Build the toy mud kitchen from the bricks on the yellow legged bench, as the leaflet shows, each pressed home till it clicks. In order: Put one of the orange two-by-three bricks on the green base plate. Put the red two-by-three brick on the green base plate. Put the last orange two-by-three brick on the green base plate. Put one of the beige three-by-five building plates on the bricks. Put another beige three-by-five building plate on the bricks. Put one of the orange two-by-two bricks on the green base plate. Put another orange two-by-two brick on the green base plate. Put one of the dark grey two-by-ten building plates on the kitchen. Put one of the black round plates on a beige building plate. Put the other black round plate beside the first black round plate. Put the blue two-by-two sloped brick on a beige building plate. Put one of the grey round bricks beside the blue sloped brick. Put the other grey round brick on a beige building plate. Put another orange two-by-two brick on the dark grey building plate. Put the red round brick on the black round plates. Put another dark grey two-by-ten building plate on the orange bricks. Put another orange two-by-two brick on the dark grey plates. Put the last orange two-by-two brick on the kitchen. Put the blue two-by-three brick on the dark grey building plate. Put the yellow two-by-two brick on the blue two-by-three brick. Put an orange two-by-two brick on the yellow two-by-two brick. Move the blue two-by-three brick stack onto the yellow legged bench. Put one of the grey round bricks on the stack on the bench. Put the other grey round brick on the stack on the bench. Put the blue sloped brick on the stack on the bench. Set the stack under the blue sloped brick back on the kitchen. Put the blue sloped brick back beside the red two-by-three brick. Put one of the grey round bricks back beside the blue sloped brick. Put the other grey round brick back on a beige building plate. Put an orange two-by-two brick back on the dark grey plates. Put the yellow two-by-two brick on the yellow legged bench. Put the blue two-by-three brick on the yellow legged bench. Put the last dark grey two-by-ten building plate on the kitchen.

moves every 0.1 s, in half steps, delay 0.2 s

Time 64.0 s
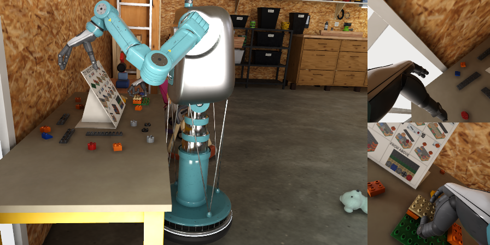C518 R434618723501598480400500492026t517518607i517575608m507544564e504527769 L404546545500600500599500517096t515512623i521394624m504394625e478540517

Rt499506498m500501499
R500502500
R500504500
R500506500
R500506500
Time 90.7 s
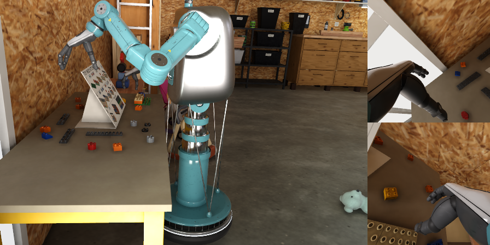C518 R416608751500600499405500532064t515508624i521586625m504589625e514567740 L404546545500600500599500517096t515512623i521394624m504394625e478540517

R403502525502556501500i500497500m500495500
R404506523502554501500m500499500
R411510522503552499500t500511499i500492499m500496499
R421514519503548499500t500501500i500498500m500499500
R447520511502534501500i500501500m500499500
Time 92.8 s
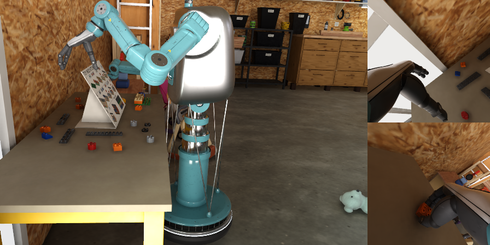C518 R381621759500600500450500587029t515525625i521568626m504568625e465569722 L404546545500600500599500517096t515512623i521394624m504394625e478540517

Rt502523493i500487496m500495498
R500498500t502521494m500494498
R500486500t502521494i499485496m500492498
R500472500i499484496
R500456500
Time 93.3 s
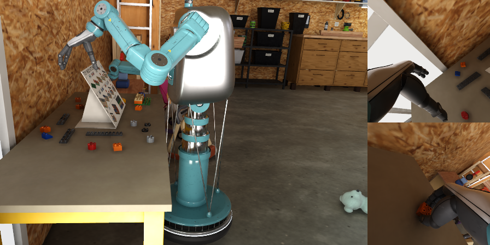C518 R381621759500600500450500587026t515527624i521568625m504569625e465569722 L404546545500600500599500517096t515512623i521394624m504394625e478540517

R500450500
R500456500
R499468502
R499482502
hold
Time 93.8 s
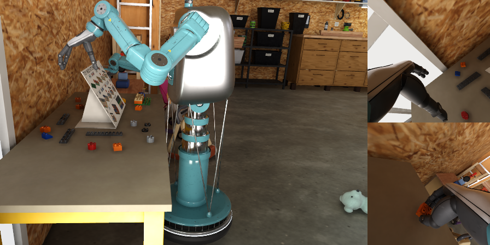C518 R381611759500600500450500587026t515527624i521567625m504568625e466568723 L404546545500600500599500517096t515512623i521394624m504394625e478540517

hold
hold
R513498499500486500500
R528498497500470500500
R546498495499450502500
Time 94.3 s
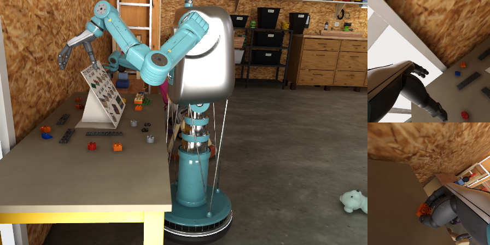C518 R381609759500600500449500586026t515527624i521567625m504568625e465568723 L404546545500600500599500517096t515512623i521394624m504394625e478540517

R559496491499436502500
R568494491500428500500
R570494490498424499500
R570494490498422499500
R569494492497422501500
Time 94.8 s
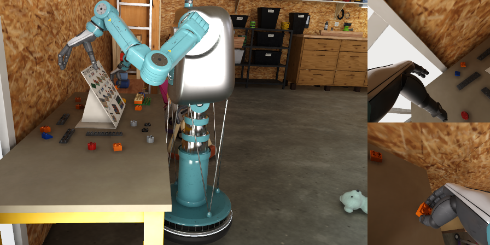C518 R395608757500600501413500549026t515527624i521567625m504568625e485571733 L404546545500600500599500517096t515512623i521394624m504394625e478540517

R569494492497422501500
R569494492498424499500
R569494492498424499500
R569494492496422498500
R569496492496422498500
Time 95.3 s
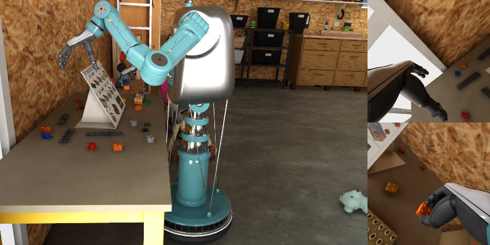C518 R414606755500600500402500481026t515527624i521567625m504568625e506560749 L404546545500600500599500517096t515512623i521394624m504394625e478540517

R569498492498424499500e512476517
R569500492498424499500
R569502492498422499500
R569508492499422497500
R568516491499424497500
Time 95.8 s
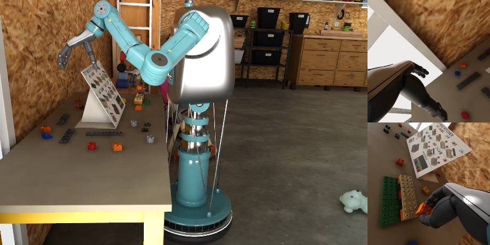C518 R432605752500600499437500422026t515527624i521567625m504568625e512551756 L404546545500600500599500517096t515512623i521394624m504394625e478540517

R558528493499426497500
R548538495499432497500
R528538497499452497500
R512534499499474497500
R503522499500490500500
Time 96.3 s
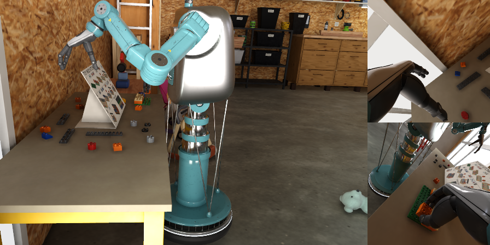C518 R447612750501600499498499400026t515527624i521567625m504568625e510547759 L404546545500600500599500517096t515512623i521394624m504394625e478540517

R500512500500496500500
R500506500
hold
hold
R500500500
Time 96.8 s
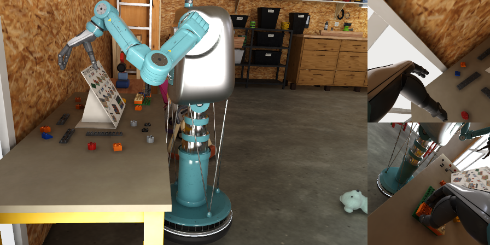C518 R448616750502600499506499400026t515527624i521567625m504568625e506548759 L404546545500600500599500517096t515512623i521394624m504394625e478540517

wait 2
R500508500
R503516499
hold
R500506500
hold
R500504500
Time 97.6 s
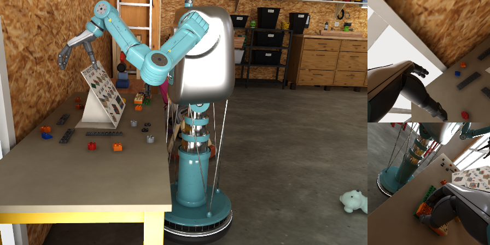C518 R448618750502600499506499400026t515527624i521567625m504568625e506549758 L404546545500600500599500517096t515512623i521394624m504394625e478540517

R502504501
R500504500
R500504500
hold
hold
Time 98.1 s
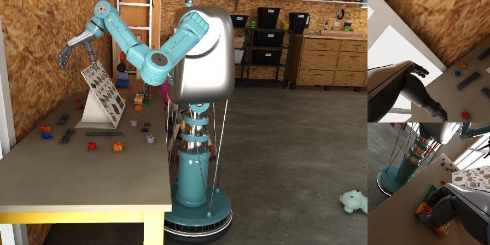C518 R448619750502600499506499400026t515527624i521567625m504568625e506549758 L404546545500600500599500517096t515512623i521394624m504394625e478540517

R502510501t502525491i499481493m500491497
R502516501t503527491
R500520500
R500522500
R500520500
R502520501
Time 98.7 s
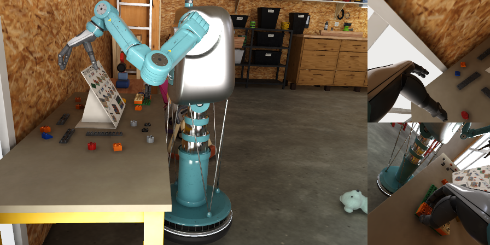C518 R448620750502600499506499400025t515527624i520567625m504567624e505550758 L404546545500600500599500517096t515512623i521394624m504394625e478540517

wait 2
R502510501t501515496i500491498m500496499
R502502501t500501500i500500501m500499500
R500502500t500499500i500501500m500501500
R500502500t500499500i500501500m500501500
Rt500498500i500502500m500502500
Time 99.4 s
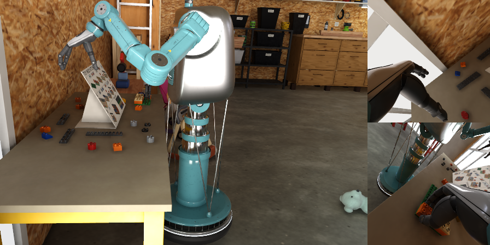C518 R448620750502600499506499400027t515526624i521568625m504568624e506550758 L404546545500600500599500517096t515512623i521394624m504394625e478540517

Rt500498500i500502500m500503500
Rt500495500i500505500m500505500
R500498500i500506500
R500490500t500497500i501507500
R500478500i501502500m500501501
R500464500i500499500
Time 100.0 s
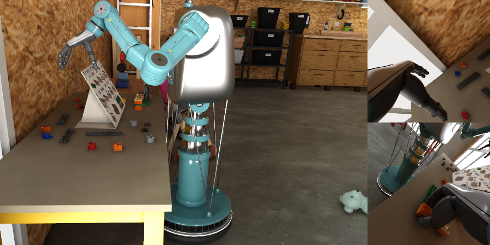C518 R448620750502600499506499400039t515520624i521574625m504574625e506550758 L404546545500600500599500517096t515512623i521394624m504394625e478540517

R500458500i500498500
R500462500
R500472500
R500486500
R500496500
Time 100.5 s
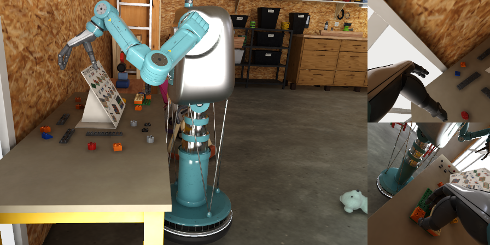C518 R448611750502600499506499400040t515519624i521574625m504575626e508546760 L404546545500600500599500517096t515512623i521394624m504394625e478540517

hold
hold
R497494481500502500500
R495488458502506501500t500497500i500503500m500503500
R494488431502508501500t500496500i500504500m500504500
R492492411499510502500
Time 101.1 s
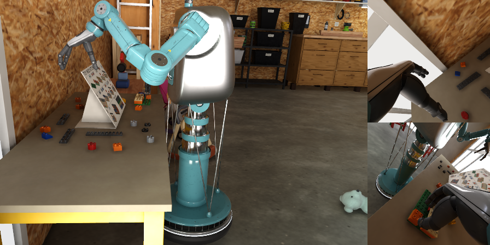C518 R448609747502600499505499400040t515519624i521574625m504575626e508546760 L404546545500600500599500517096t515512623i521394624m504394625e478540517

R489496397499512502500
R487498393499514502500
R487498391499514502500
R487500391499514502500
R487502391499514502500
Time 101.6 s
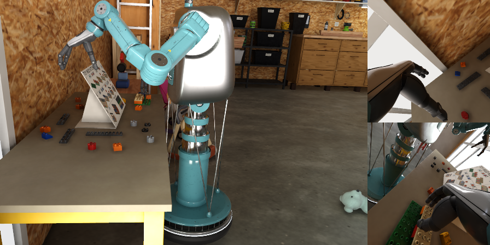C518 R445607722501600500494500400048t515515624i521578625m504578626e511551756 L404546545500600500599500517096t515512623i521394624m504394625e478540517

R487504391497514501500
R488506396497514501500
R490512406499512502500
R493520433499508502500
R497526463500506500500
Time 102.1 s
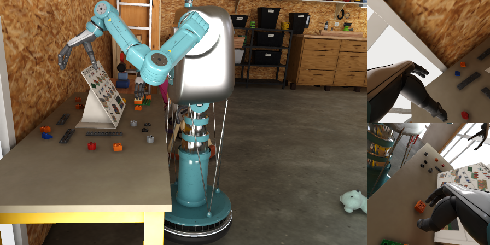C518 R442608694500600500481500402048t515515624i521578625m504578626e508560749 L404546545500600500599500517096t515512623i521394624m504394625e478540517

R499520488500502500500
hold
hold
R500500500
R500502500
R500512500
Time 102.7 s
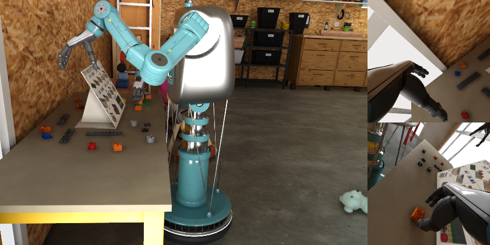C518 R441612687500600500478500402048t515515624i521578625m504578626e506565743 L404546545500600500599500517096t515512623i521394624m504394625e478540517

R500522500
R500530500
R498534499t500504500i500497500m500497500
R498530499t500509500i500492500m500491500
R500520500t500513500i500488500m500487500e505508489
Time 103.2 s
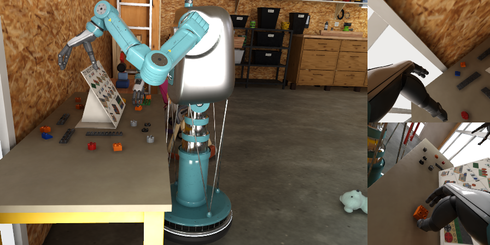C518 R441617687500600500478500402048t515515624i521578625m504578626e506566742 L404546545500600500599500517096t515512623i521394624m504394625e478540517

R500510500t500511500i500488500m500487500
Rt500509500i500493500m500494499
Rt501503499i500498499m500498499
Rt501512497i499494498m501496498
Rt502521493i499488496m501493497
R499500502t502523493i499486496m501492497
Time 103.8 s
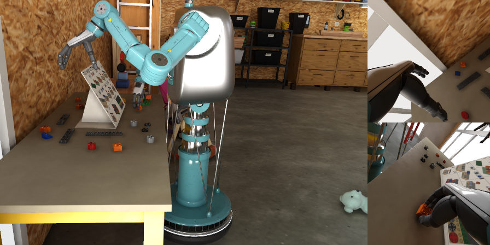C518 R440621687500600500478500402028t515525625i521568625m504568626e507567740 L404546545500600500599500517096t515512623i521394624m504394625e478540517

R500488500t502523493i500484496m500490497
R500474500
R500458500
R500450500i499485495
R500454500
R500466500
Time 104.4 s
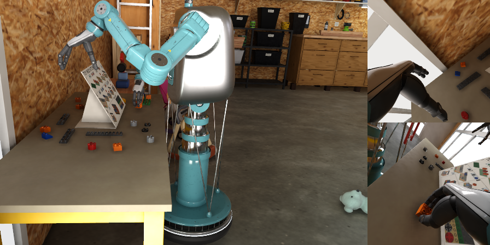C518 R441616687500600500479500402026t515526624i522567626m504567626e506566742 L404546545500600500599500517096t515512623i521394624m504394625e478540517

R500482500
hold
hold
hold
R504496515500496500500
